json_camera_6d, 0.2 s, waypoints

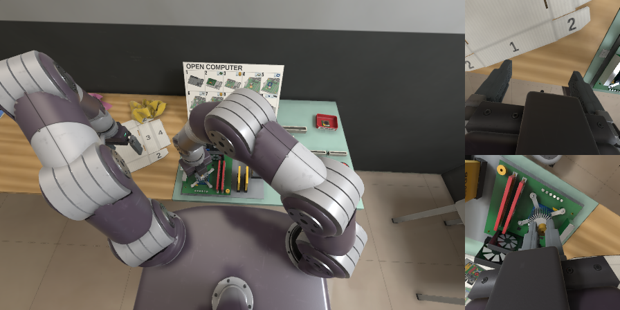R -119 69 747, 1 49 87, -81 51 -27, 14. L -401 -20 758, 0 48 88, 100 5 -2, 94. Base. Camera 807, 0 -48 -88
{"right": {"position": [-0.119, 0.069, 0.747], "rotation": [0.580, 0.708, -0.402, -0.814, 0.513, -0.272], "gripper": 0.014}, "left": {"position": [-0.401, -0.020, 0.758], "rotation": [0.052, -0.877, 0.477, 0.999, 0.048, -0.021], "gripper": 0.094}, "base": [0.000, 0.000, 0.000]}

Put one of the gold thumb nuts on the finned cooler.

{"right": {"position": [-0.159, 0.089, 0.761], "rotation": [0.713, 0.611, -0.344, -0.701, 0.626, -0.342], "gripper": 0.000}, "left": {"position": [-0.401, -0.019, 0.757], "rotation": [0.052, -0.874, 0.483, 0.999, 0.046, -0.024], "gripper": 0.094}, "base": [-0.001, 0.000, 0.000]}
